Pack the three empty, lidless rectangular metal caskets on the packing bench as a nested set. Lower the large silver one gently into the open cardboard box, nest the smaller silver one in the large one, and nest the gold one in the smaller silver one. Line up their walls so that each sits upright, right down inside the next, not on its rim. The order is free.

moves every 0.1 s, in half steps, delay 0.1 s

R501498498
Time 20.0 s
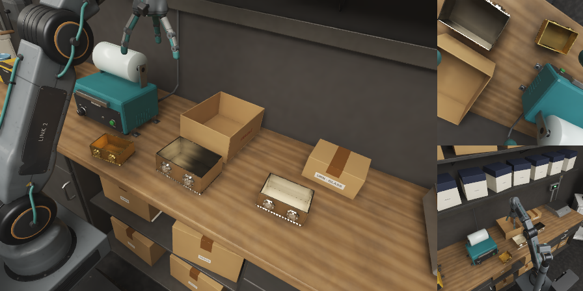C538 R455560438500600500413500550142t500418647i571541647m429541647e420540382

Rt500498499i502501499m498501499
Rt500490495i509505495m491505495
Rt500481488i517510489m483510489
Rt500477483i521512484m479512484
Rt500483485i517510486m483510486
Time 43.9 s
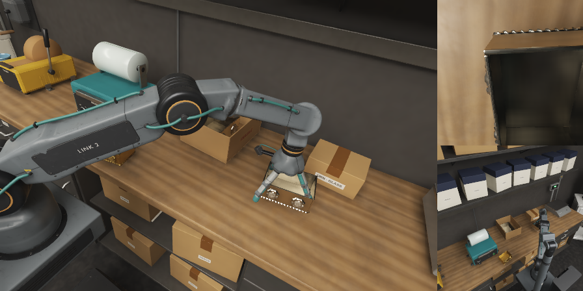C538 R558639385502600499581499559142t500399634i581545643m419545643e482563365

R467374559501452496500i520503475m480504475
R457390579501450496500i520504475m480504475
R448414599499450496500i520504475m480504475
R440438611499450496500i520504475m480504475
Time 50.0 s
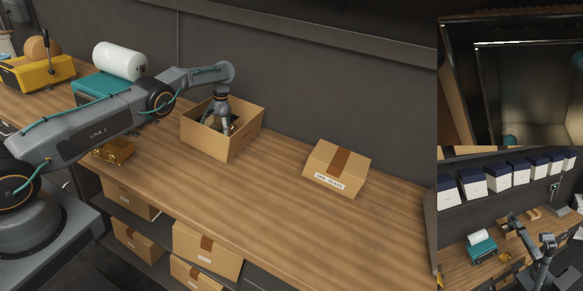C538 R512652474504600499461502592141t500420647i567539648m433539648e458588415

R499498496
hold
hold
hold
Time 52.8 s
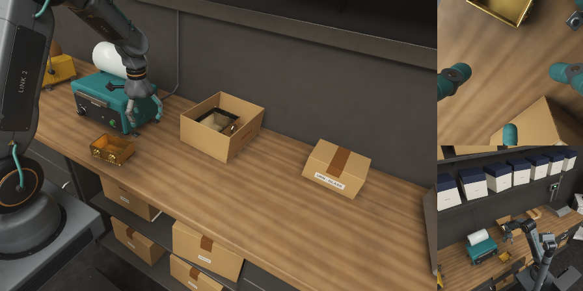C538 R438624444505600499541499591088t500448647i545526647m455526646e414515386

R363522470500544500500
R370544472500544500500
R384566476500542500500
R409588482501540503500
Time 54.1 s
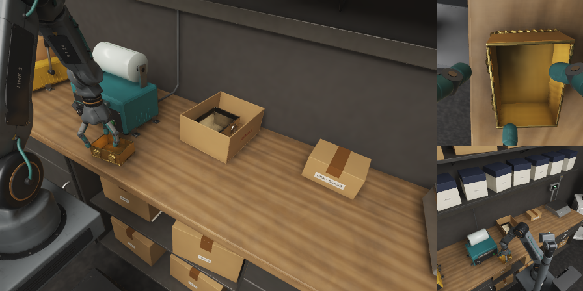C538 R405647437504600498579498561088t500448647i545526647m455526646e399518396

hold
hold
hold
R503500499
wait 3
R503508497
R506518495
R506532495
R505538497
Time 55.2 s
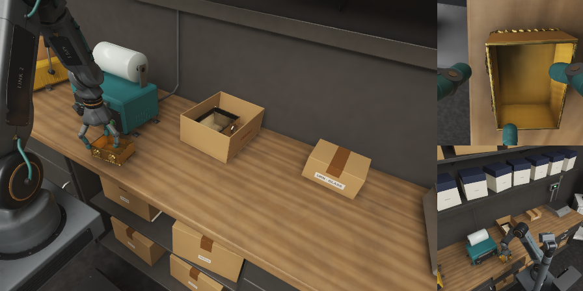C538 R405649437504600498579498561088t500448647i545526647m455526646e399519396

R503544499
R501544498t500494500i505503500m495503500
R497532497t500491500i507504500m492504500
R494518494t500495500i504503500m495503500
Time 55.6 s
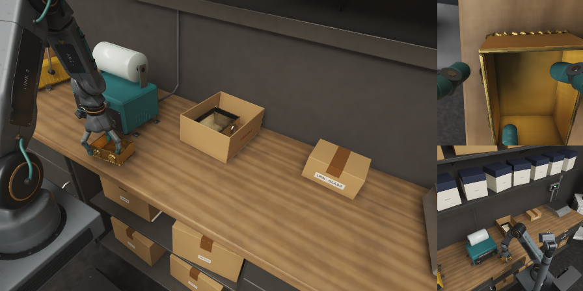C538 R406656436504600498579498561094t500445647i547527647m453527646e400523402

R492504493500500500500t500488500i513507500m488507500
R490500491t500496500i505503500m494504500
R490498491t500486499i512507499m484509499
R492498491t500488500i513508499m483510498
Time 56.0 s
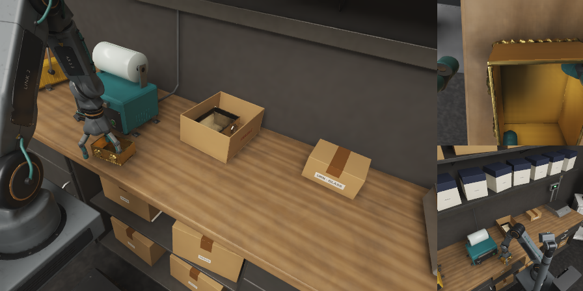C538 R404658435504600498579498561115t500435647i556533647m443533647e399524403

Ri515508499m487507499
R497500495t500494500i514506497m489504498
Rt500498500i514503496m489502497
R501500498i514503495m488502496
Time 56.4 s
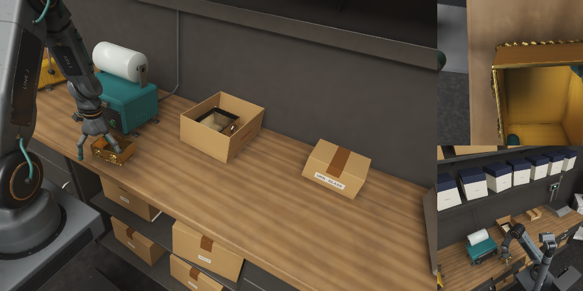C538 R403658435504600498579498561135t500422647i562539649m438540649e399524403

Rt500501500i515503494m487501495
Ri516503494m486501495
R501494498i517503493m485501494
R501482498i518502493m484501494
R501460498500498500500i518503492m482501493
R503436499500494500500i517503493m480502493
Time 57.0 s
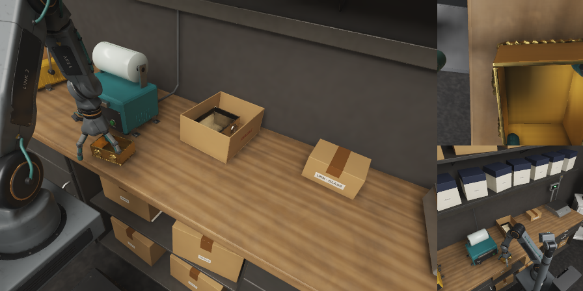C538 R403657435504600498579498561134t500422647i564539648m439539648e399523402

R506412500500486500500i518503492m479502492
R512390502502476501500m478502492
R524378503503468499500i519502492m477503491
R540372506503464499500i520503491m476503490
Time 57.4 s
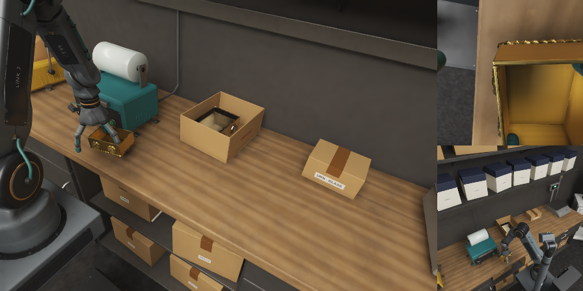C538 R404645435504600498575498566134t500423647i564539648m439538648e398517393

R560382508501462498500m475503490
R584394514501462498500i521503490m474504489
R603416520501462498500i522503490m473504489
R619438522501462498500i523503490m472505488
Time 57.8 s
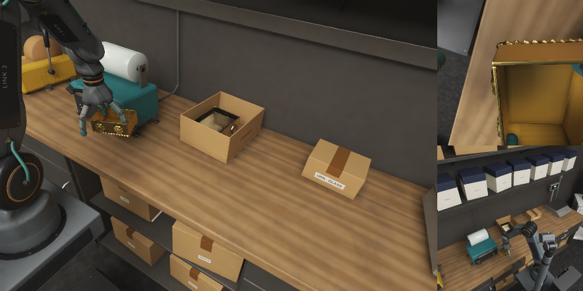C538 R412626436504600500560497580133t500422647i563539648m438538648e400509379

R628462525501462498500i524503489m471505487
R633480529501462496500i525503489
R635492532501462496500m470505486
R634496534501462496500i526504488m469506485
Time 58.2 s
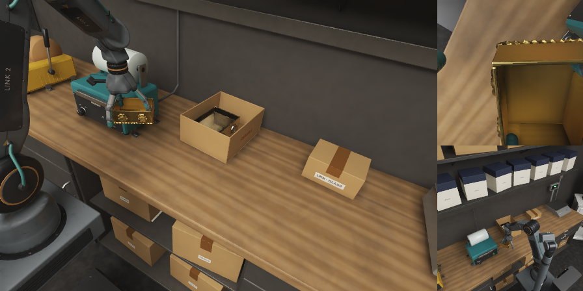C538 R432618441505600502542496591133t500423647i563538648m438538648e408510379

R635498536501462496500i527504488m468506485
R635498538501462496500i528504487m467506484
R634498542501462496500m466507484
R631498545502462494500i529504487m465507483
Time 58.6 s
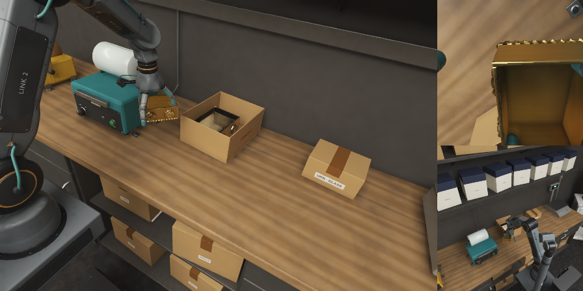C538 R454618447505600503521496598134t500423647i563539648m438538648e418515385

R630498547504462495500i529504486m464507482
R627498548504462495500i530504486
R629498551501462496500i531504485m463507481
R626498554501462496500i531504484m462508480
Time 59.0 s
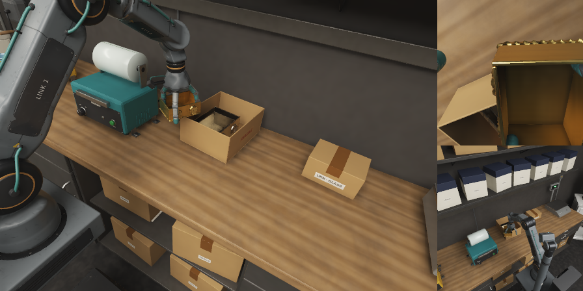C538 R475618455506600505500495600134t500423647i563539648m438538648e430524392

R624498558502462494500i532504484
R623498557502462494500i533504483m461508479
R615498555502464494500m461508478
R603500551502468494500i534505482m460508477
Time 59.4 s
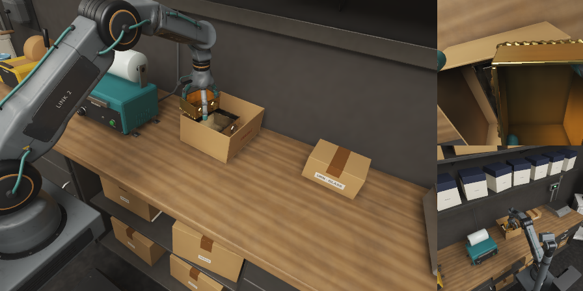C538 R495618464507600507478495597134t500423647i563538648m437538648e443538400

R583500543504476495500i535505482m459509477
R561502532503482497500i535505481m459509476
R538500520503488497500i536506481m458509476
R520500508i537506480m458509475
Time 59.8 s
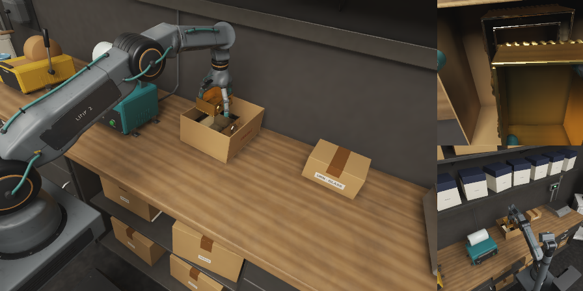C538 R510618472507599508463495593134t500423647i563538648m437538648e454559408

R510496503i537506479m457509474
Ri538506479
R500496500500500500500i539506478m456509474
hold
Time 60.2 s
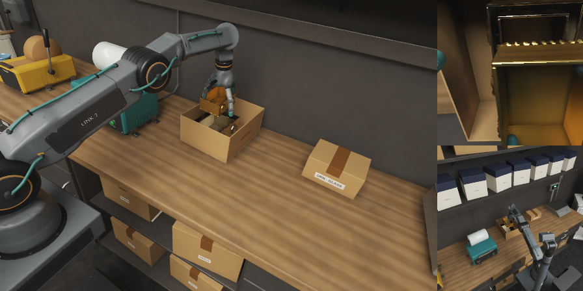C538 R513619473508599509460495592134t500423647i563538648m437538648e456565409

Ri540507477m456509473
Rm455509472
R499498497i541507476
R498508499
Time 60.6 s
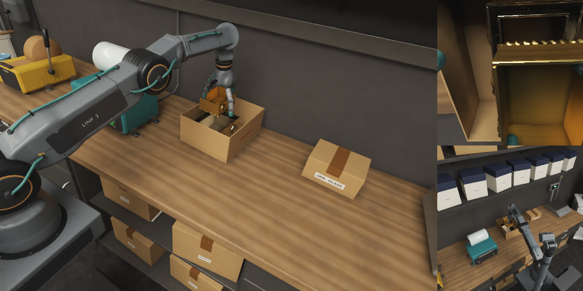C538 R513619474508599509460495592134t500423647i564538648m437538648e456567410

R497520501500500500500i541507475
R497542501497500501500m454509472
R497560501495500503500i541507475
R498574499492500504500
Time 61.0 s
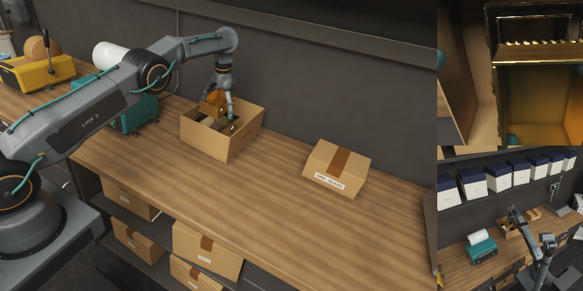C538 R513623474508599508460496592134t500423647i564538648m438538648e456567410

R500578500492500504500i542507475
R500570500
R500562500497500503500m453508472
R498552499i542507474m453508471
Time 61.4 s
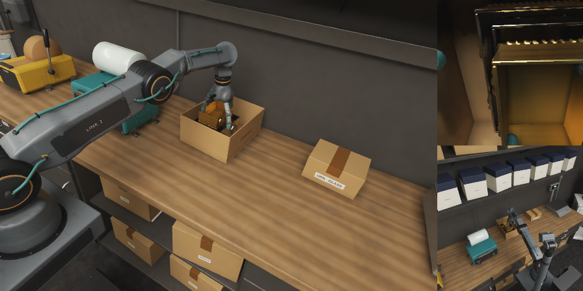C538 R513636474506600504460499592134t500423647i564538648m438538648e457575412

R499552497499500502500
R499556497499500502500
R499560497
R501554498i542509474m452509471
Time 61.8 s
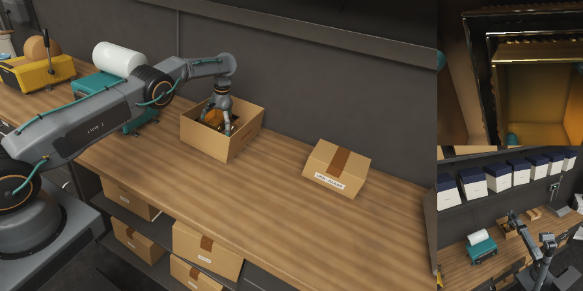C538 R513645474505600503460499592133t500423647i565537648m439536649e458579413

R499546497499500502500
R499532497
R501524498m452508471
R500514500
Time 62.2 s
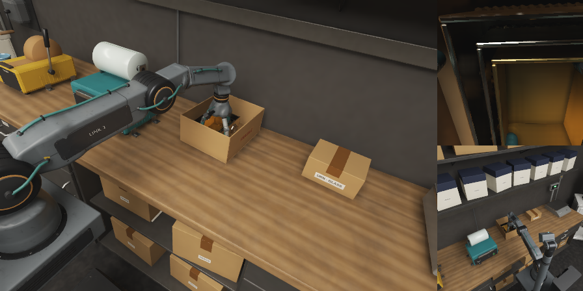C538 R513653474504600502460500592134t500423647i566537648m439536649e458583413

R500506500500500500500
Rm451508471
hold
hold
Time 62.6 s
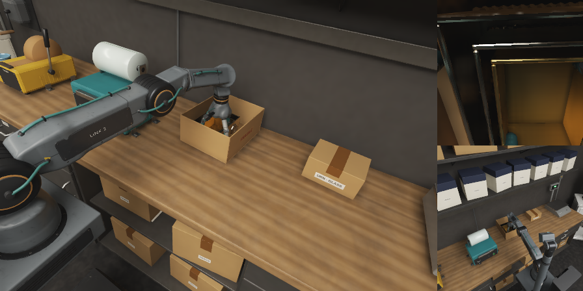C538 R513654474504600502460500592133t500423647i565537648m439536649e459586414

hold
Rt500513500i504498496m491498495
R497500501i495497498m501497497
R497500501t500511500i493496499m504497498
R497498503t500497500i500501500m499500500
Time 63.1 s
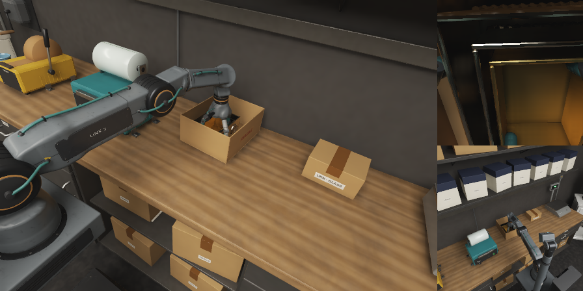C538 R513655474504600502460500592118t500434647i559533647m441534647e459586414

Rt500497500i500501500m499500500
Rt500499500i499500500m501499500
Rt500502500
Rt500503500i498499500m502499500
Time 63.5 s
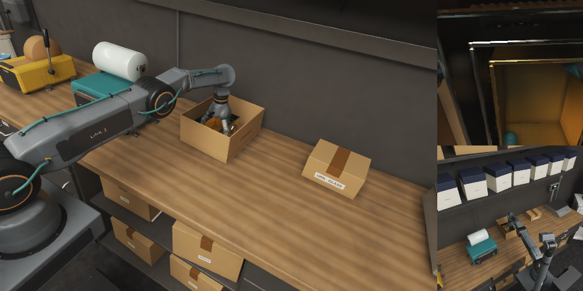C538 R513655475504600502460500592118t500432647i558533647m442533647e459587414

Rt500503500i498499500
Rm501499500
Rt500503500m502499500
Rm501499500
hold
Rt500502500
R498496499t500504500i497498500m503498500
R498484499t500511501i489493501m511494501
R498466499501500498500t500518501i480488500m520489500
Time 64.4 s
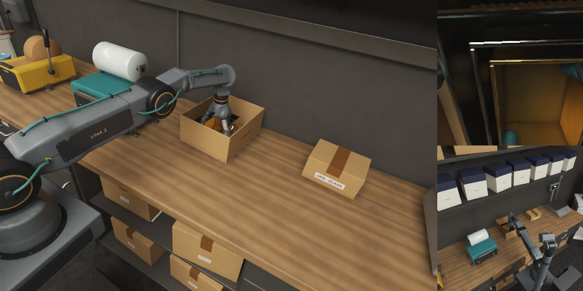C538 R513655475504600502460500592113t500434647i555532647m445532647e459588414

R496438499503500497500i483491500m516491500
R494412498t500498499i509506499m490505499
R494388498505500497500t500492499m483509499
R497374495504500495500t500495499i510506499m490506499
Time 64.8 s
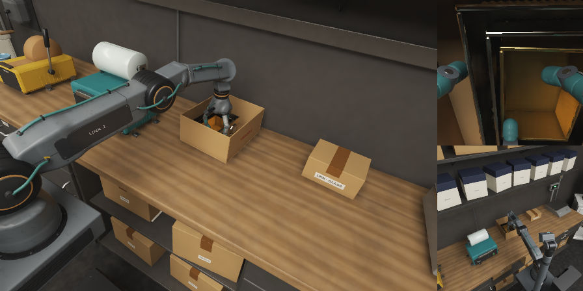C538 R513647475505600503460499592083t500445648i540524648m459524648e458581413

R493366489503500497500t500490500i512507499m489507499
R486366479t500480500i519511500m482511500
R468378461499500504500
R451394441496500507500t500490499i510506499
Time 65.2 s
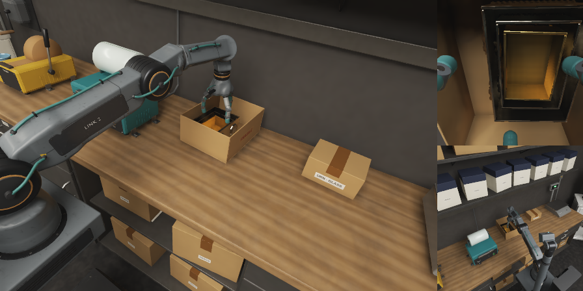C538 R512627474507600505460498592126t500429647i561535648m439536648e456570411

R435414421493500508500t500497499
R423432411493500508500
R422450408493500508500
R426464414
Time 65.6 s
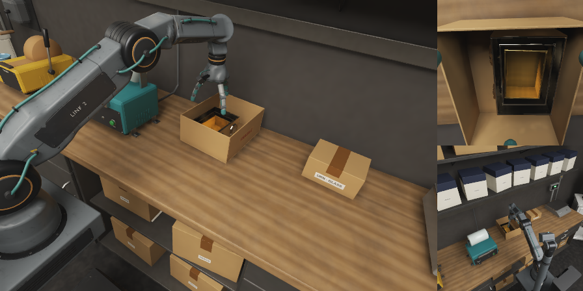C538 R503612464503600503460499592142t500418646i571541647m429541647e449546403

R442478430
R457486449497500503500
R474492469
hold
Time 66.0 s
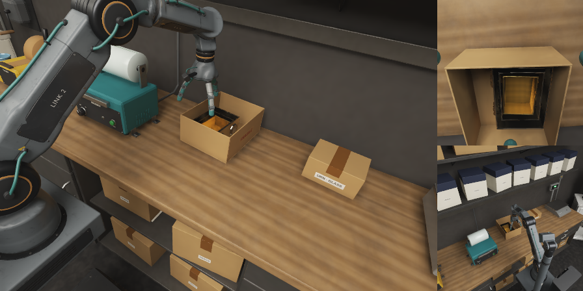C538 R493607451501600501460500592142t500418646i571541647m429541647e441531393

hold
hold
hold
hold
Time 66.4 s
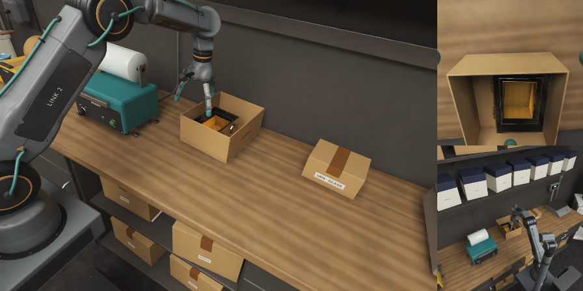C538 R491607450500600500460500592142t500418646i571541647m429541647e440529392

hold
hold
hold
hold
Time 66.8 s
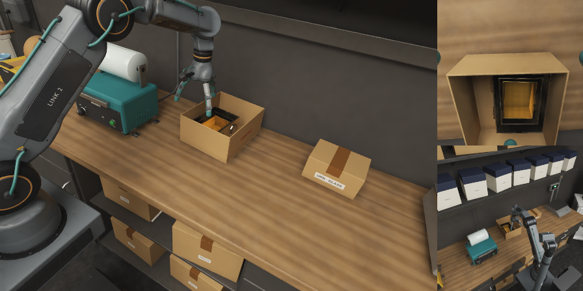C538 R491607450500600500460500592142t500418646i571541647m429541647e440529392

hold
